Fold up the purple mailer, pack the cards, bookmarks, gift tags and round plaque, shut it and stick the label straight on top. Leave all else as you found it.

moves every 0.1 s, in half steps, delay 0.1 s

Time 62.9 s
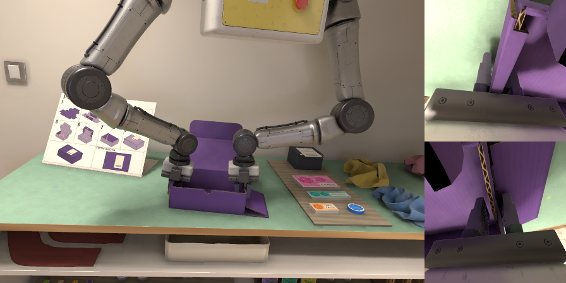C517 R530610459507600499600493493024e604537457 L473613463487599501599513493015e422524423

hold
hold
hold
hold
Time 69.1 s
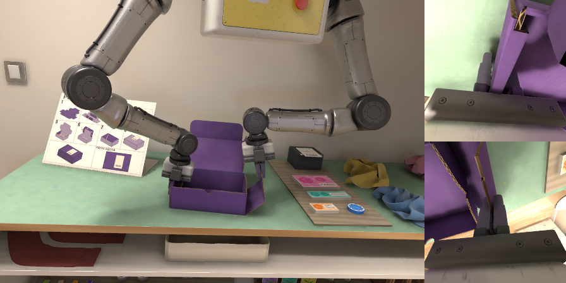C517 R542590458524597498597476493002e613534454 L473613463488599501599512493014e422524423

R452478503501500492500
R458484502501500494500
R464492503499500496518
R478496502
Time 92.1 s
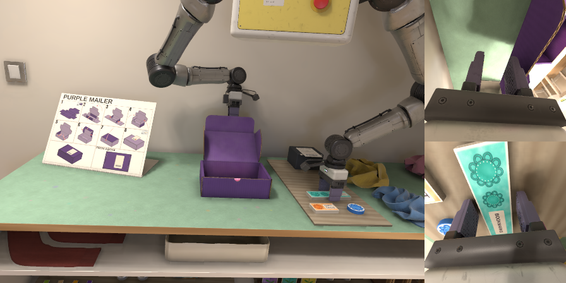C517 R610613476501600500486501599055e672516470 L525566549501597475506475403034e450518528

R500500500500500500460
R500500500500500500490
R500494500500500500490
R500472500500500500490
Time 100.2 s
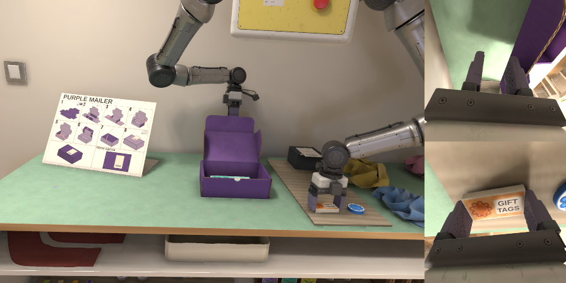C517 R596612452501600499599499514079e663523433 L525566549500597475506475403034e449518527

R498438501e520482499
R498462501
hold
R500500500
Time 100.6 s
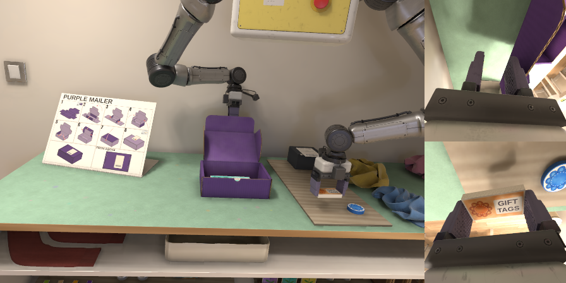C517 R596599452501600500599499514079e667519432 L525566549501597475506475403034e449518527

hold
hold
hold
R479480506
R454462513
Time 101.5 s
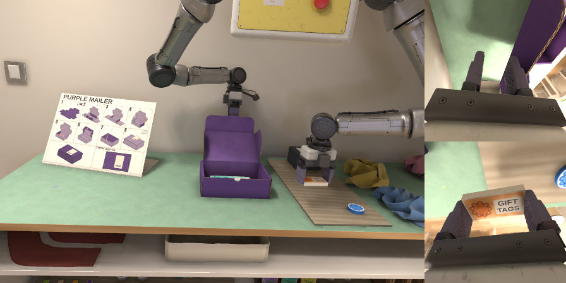C517 R582591457501600499599499513079e658526434 L525566549500597475506475403034e450518528

R386500537500504500500e390554529
R386500537e388544530
R385500538500502500500e387536531
R388502539500504500500e385526533
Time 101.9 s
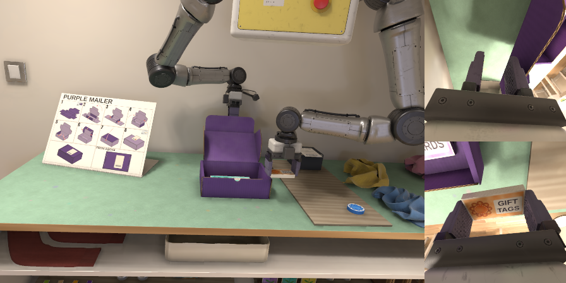C517 R558590465501600499599499511079e635538440 L525566549500597475506475403034e449518528

R388500539e387518534
R388500539501502502500e387510534
R386500537501502502500e387504534
R392506535500504500500e392496535
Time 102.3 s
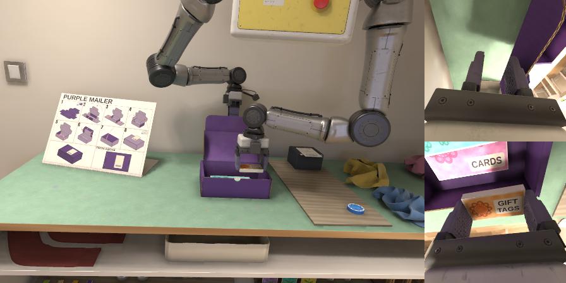C517 R533590473502600500600498509079e610542448 L525566549500597475506475403034e450518528

R417534528
R450564517
R479578506500500503500
R496574501
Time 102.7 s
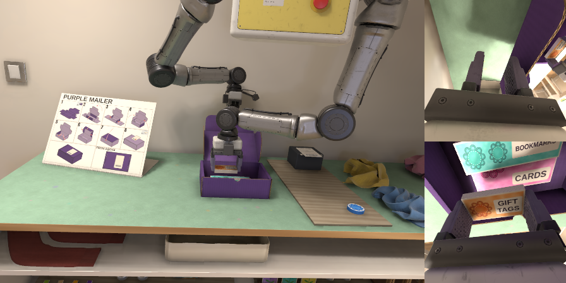C517 R515598479502600499600498507079e591541454 L524566549500597475506475403034e449518528

R504562499
R504548499500500500512
R502528499
hold
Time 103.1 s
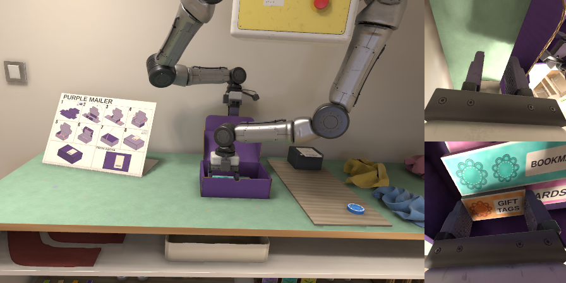C517 R515611480501600499600499507079e588540455 L525566549500597475506475403034e449518528

hold
R502506499
hold
R500494500
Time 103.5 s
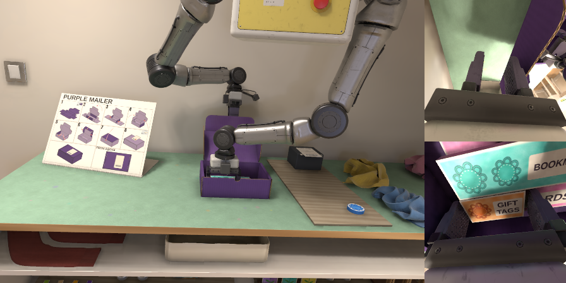C517 R515612480501600499600499507091e587540455 L525566549501597475506475403034e449518527

R500470500
R502442499e519504498
R503414500e523504497
R512402498500500500483e527504492
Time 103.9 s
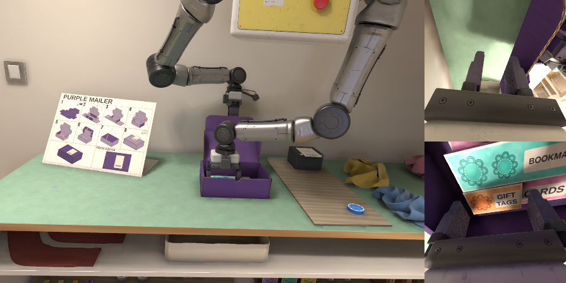C517 R515606480501600499600499507091e589541454 L525566549501597475506475403034e449518528

R550426488e555508479
R591462479e588510473
R614488473e609506470
R615496475e612500470
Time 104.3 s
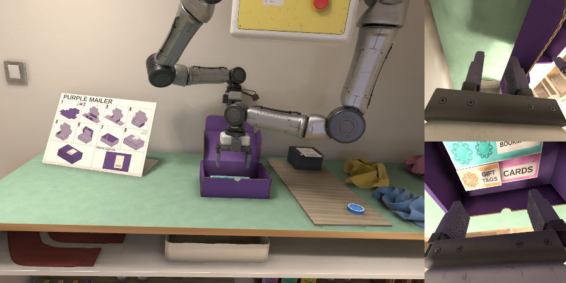C517 R524591477501600499600499507086e601542451 L524566549501597475506475403034e449518527

R615500475e613492469
R617500473e613482469
R617500473e613474469
R617500473e612466470
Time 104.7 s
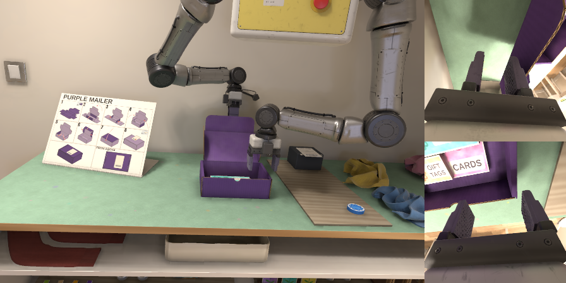C517 R549590472501600499600499507074e625541444 L525566549501597475506475403034e449518527

R615500475e610460471
R615500475e607450474
R614498473e605442475
R614498473e602434477
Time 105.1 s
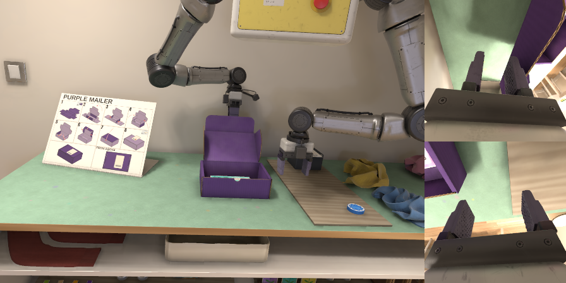C517 R571590467501600499600499507074e649532438 L525566549501597475506475403034e449518527

R615500475e598428478
R615500475e592422480
R615498475e586416483
R612502474e576414486
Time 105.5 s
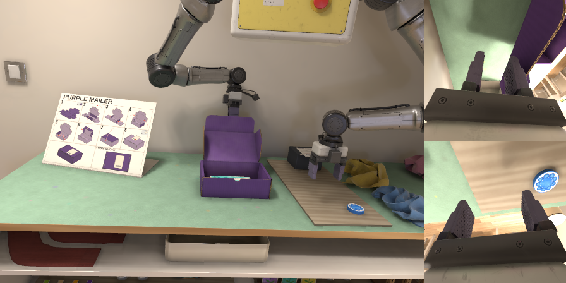C517 R596590461501600499600499507074e670517433 L525566549501597475506475403034e449518527

R602522477e557428491
R586542480
R553556486
R523560494
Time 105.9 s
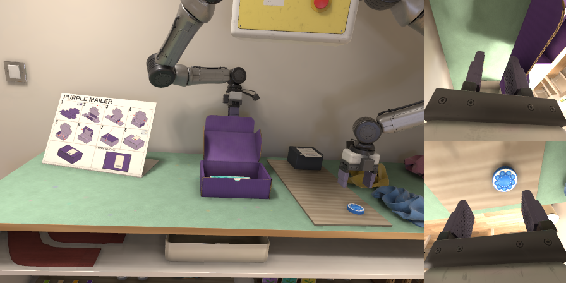C517 R620594456501600499600499507074e683502431 L525566549501597475506475403034e449518527

R504538499
R500512500
hold
R500500500
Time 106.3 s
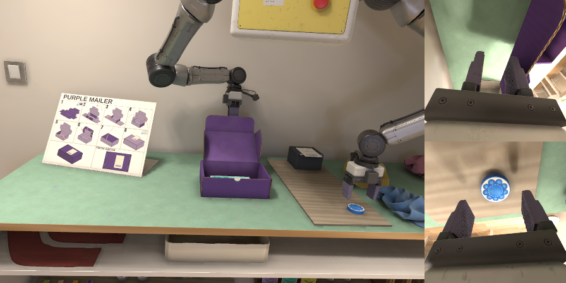C517 R624602455501600499600499507074e681504431 L525566549500597475506475403034e449518527

R500504500
R500524500
R500544500
R500548500
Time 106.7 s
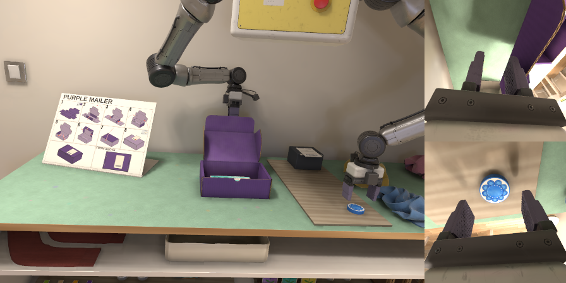C517 R624604455501600499600499507074e680505431 L525566549501597475506475403034e449518527

R502542499
R502524499
R500508500
hold
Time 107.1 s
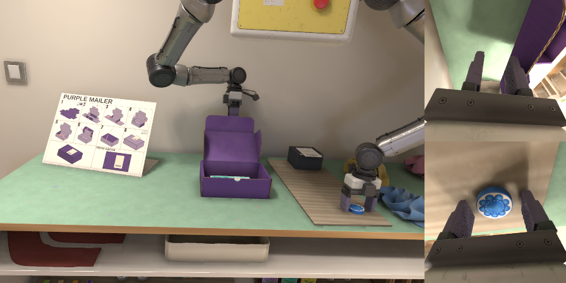C517 R624613455501600499600499507074e677509432 L525566549500597475506475403034e449518527

R500500500500500500460
R500500500500500500460
R500500500500500500460
hold
R500500500500500500460
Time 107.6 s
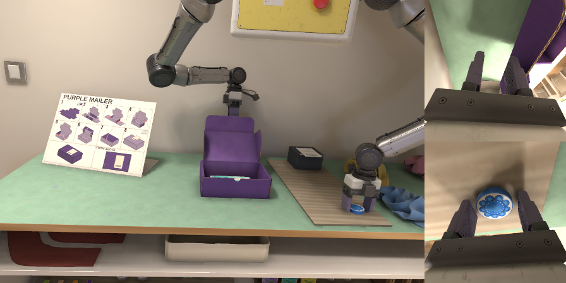C517 R624613455501600499600499507060e677509432 L525566549501597475506475403034e449518527

R500500500500500500460
R500500500500500500490
R500500500500500500490
R500494500500500500490
R500472500
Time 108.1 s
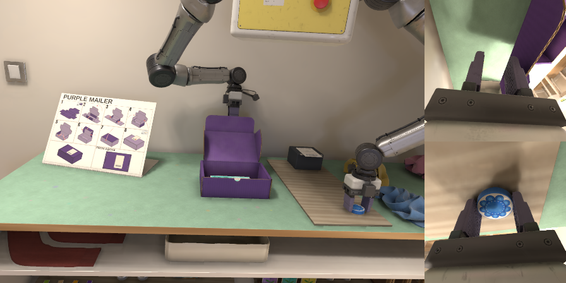C517 R624613455501600499600499507049e677509432 L525566549501597475506475403034e449518527

R500448500
R500436500e528466500
R498438501
R498462501
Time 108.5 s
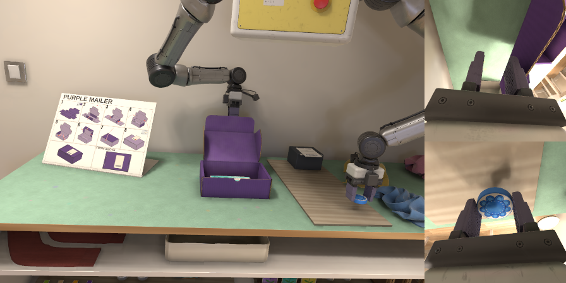C517 R624602455501600499600499507049e681504431 L525566549501597475506475403034e449518527

R500488500
hold
hold
R500500500
hold
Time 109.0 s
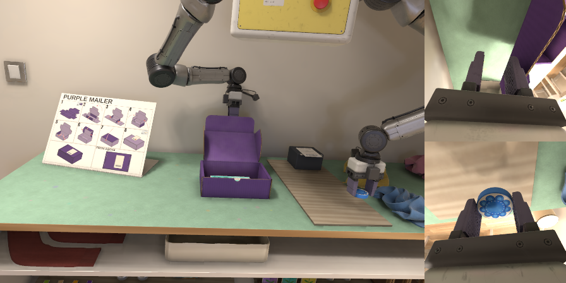C517 R624599455501600499600499507049e683502431 L525566549501597475506475403034e449518527

R487488503
R465470510
R437460520
R407460528
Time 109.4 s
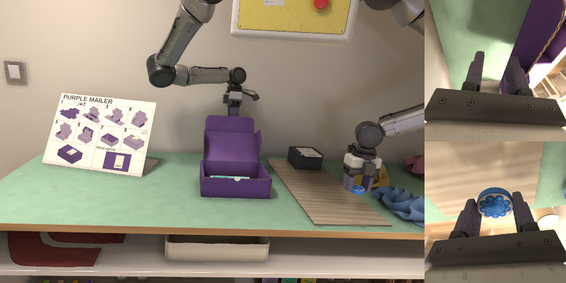C517 R620596456501600499600499507049e682503431 L525566549501597475506475403034e449518527

R388470533
R382486535e422586524
R382498535e411586530
R381502536e401582530
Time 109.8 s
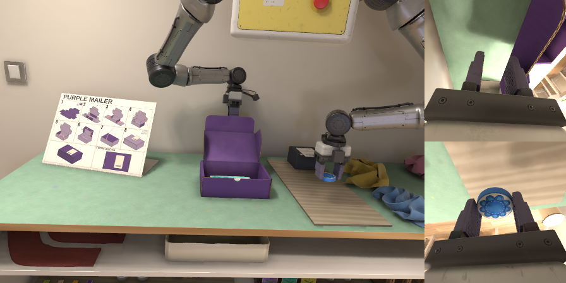C517 R595589463501600499600499507049e670517434 L525566549500597475506475403034e449518528

R379502535e394574531
R379502535e391566533
R381502536e389554535
R381500536e385546535
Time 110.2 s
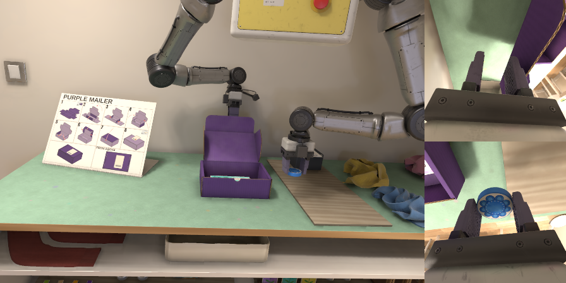C517 R573590470501600499600499507049e648533441 L525566549500597475506475403034e449518528

R381500536e383536537
R381502534e383528537
R396518530e398518533
R421546522e422508527
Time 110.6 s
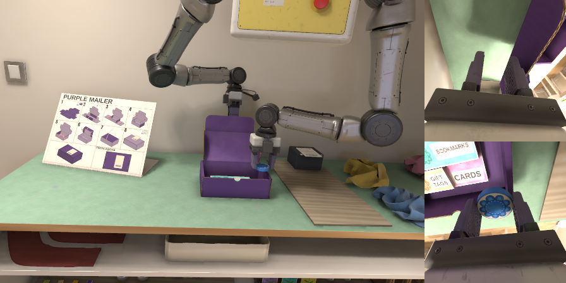C517 R547590477501600499600499507049e623542448 L525566549500597475506475403034e449518528

R454568513e450502517
R484576505e476500509
R500572500e488502504
R504562499e493500503
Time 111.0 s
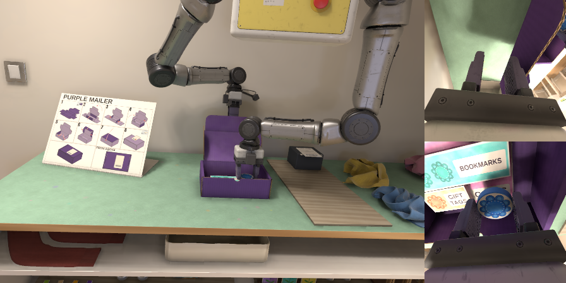C517 R535605481502600499600498507049e610543453 L525566549500597475506475403034e450518528

R503542500500500500511
R503518500
hold
hold
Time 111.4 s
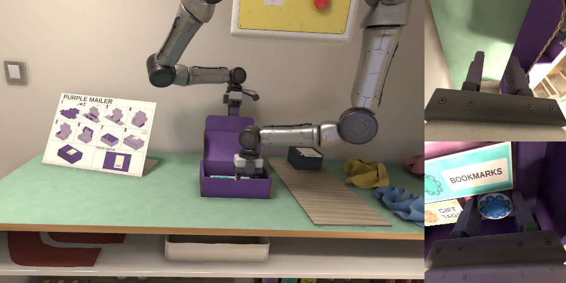C517 R536611481501600499600499507049e608543453 L525566549501597475506475403034e450518527

hold
hold
R500482500
R500452500
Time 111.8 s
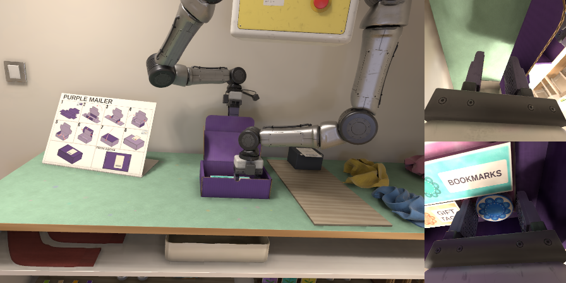C517 R536612481502600499600498507060e608543453 L525566549501597475506475403034e449518527

R503424500501498502460
R507404502502494503460e527500499
R515418503505478506460e541498513
R521454507511450514500e562496530
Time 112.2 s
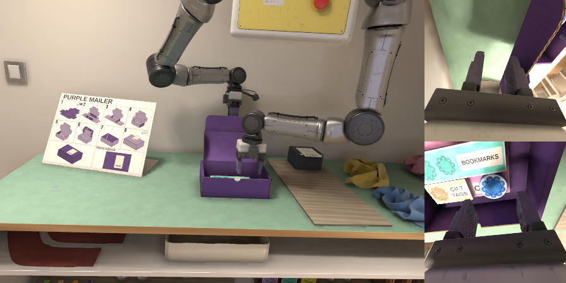C517 R536598481500600500600500509060e612543452 L525566549501597475506475403034e449518527

R526484507516430520460e579490542
R531496506519424523460e589484547
R533498507519424523460e588476550
R535498505517426522500e586470554
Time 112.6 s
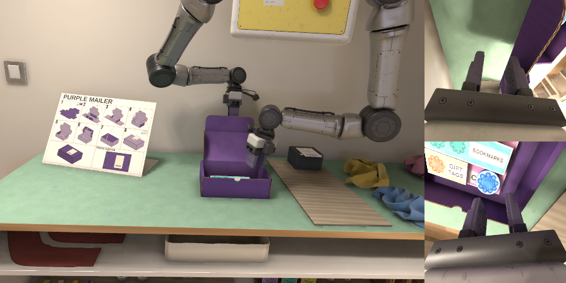C517 R542591482482598508581510558026e628541460 L525566549501597475506475403034e449518527

R534498504517426522500e581466556
R534498504519426523500e576460560
R534500504519426523500e570456565
R532500502519424523500e559450571
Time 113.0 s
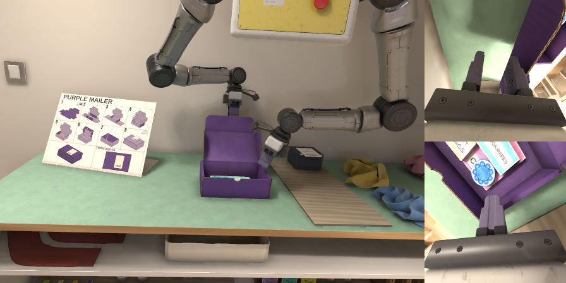C517 R550591483462592506537509593000e645533472 L525566549501597475506475403034e449518527

R530510502515436519500
R522528503510456513500
R512530498503476507500
R504516499502490503500
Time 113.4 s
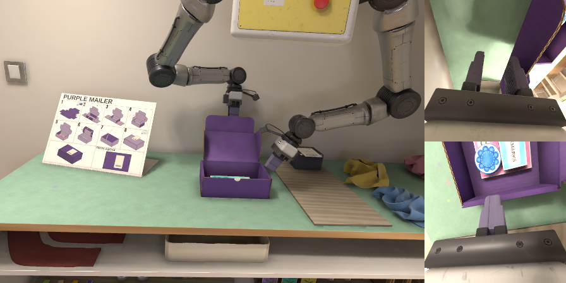C517 R555594484451587498498501600000e654525484 L525566549501597475506475403034e449518527

hold
hold
hold
R502518499 L502494473499498498508
R504534499 L505488445496498498500
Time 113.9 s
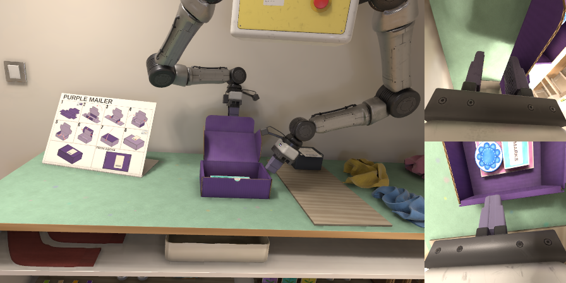C517 R556596484450586497493500600000e654524485 L525566549501597475506475403034e449518527

R503528495 L504476422490500500500
R506516498 L505466417487500500511
R503516498 L505466407484500500500
L507474403484500500500
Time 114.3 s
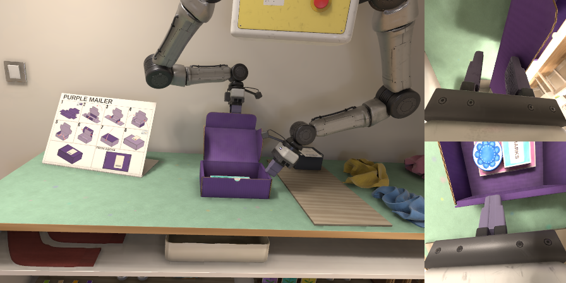C517 R556599484448585497493500600000e654525485 L526560534501595470506470405041e447519523

L507484400483500498500
L506496398483500498500
L507510400484500500500
L507520403490500500509
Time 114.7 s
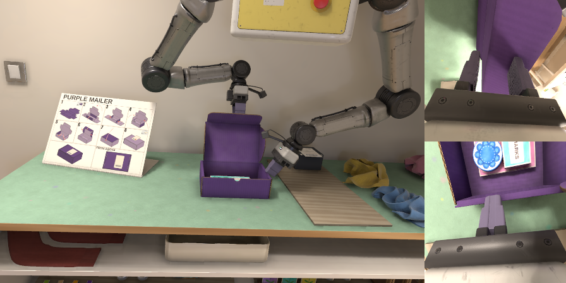C517 R556599484448585497493500600000e654525485 L527557514502591459506459409045e446522516

L506532408500500500500
L505542414514500502513
L503554421532500502500
L504562431548500503511
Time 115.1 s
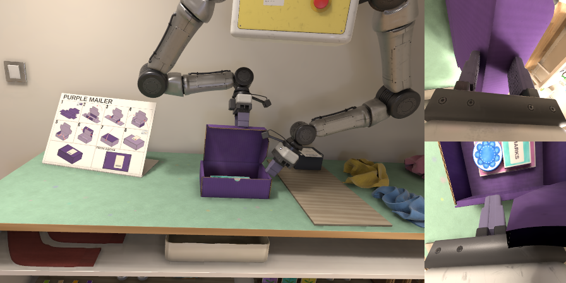C517 R556599484448585497493500600000e654525485 L528563494502591459506459409046e446526505

L502564445558500505500
R503516498499498496500 L502562460561500505500
L500554474554500503500
L499548486545502502503
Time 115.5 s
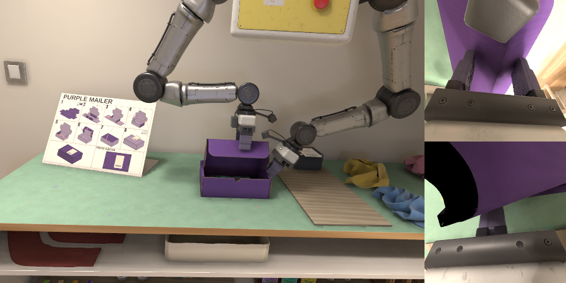C517 R556599484448585496493500600000e654525485 L529577481499600497507497400059e448530491

L499548496535502503500
L498550504525500503515
L497548505
L498544504504500502527
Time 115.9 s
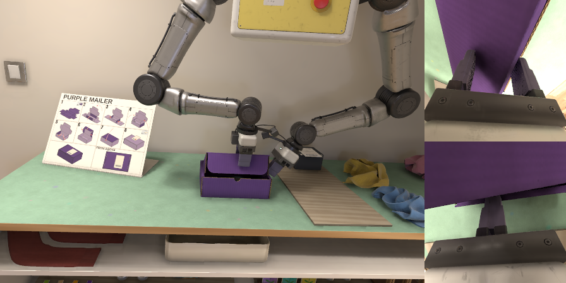C517 R556599484448585496493500600000e654525485 L529587478498597522506522403057e451531484

L498534501494500502500
R503516498 L499524498484500500500
L499522496478500497500
L499518496473500498500
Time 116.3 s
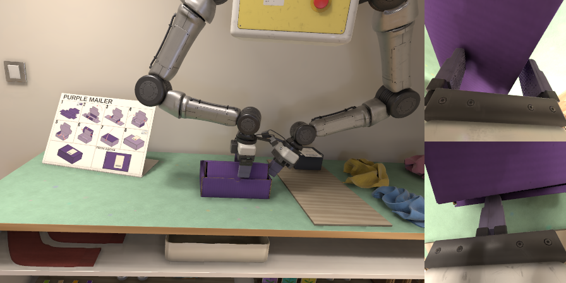C517 R556599484448585496493500600000e654525485 L529594478498598519506519402084e452532484

L499516498474500500500
L498514501479498499500
L498510501487498500500
R503512498 L498502501496500501460
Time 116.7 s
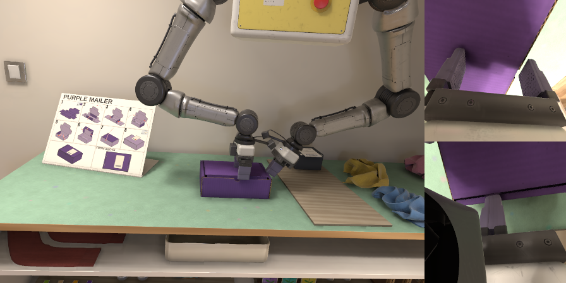C517 R556599484448585496492500600000e654525485 L529597477500600502507502400084e451531487

R503490498 L499474506498500501460
R510464497503502495530 L497448518500500500460
R533444497521506491500 L489450557
R567442498541512488500 L479468599500500500500
